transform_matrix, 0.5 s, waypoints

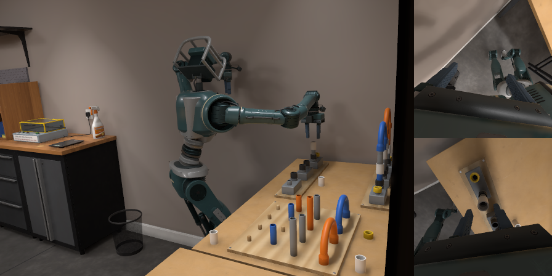R 573 -199 173, 0 -2 -100, 47 -88 1, 47. L 302 269 412, 0 -1 -100, -27 -96 1, 110. Base. Camera -539 -1703 585, 32 92 -21, 94 -34 -8
right matrix: 0.880 0.475 0.001 0.573 0.475 -0.880 -0.016 -0.199 -0.006 0.015 -1.000 0.173; gripper: 0.047
left matrix: 0.962 -0.272 -0.001 0.302 -0.272 -0.962 -0.007 0.269 0.001 0.007 -1.000 0.412; gripper: 0.110
base: 0.000 0.000 0.000

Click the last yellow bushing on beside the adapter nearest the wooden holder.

right matrix: 0.886 0.464 0.006 0.573 0.464 -0.886 -0.013 -0.199 0.000 0.014 -1.000 0.173
left matrix: 0.962 -0.272 -0.001 0.302 -0.272 -0.962 -0.007 0.270 0.001 0.007 -1.000 0.412
base: -0.008 -0.011 0.008
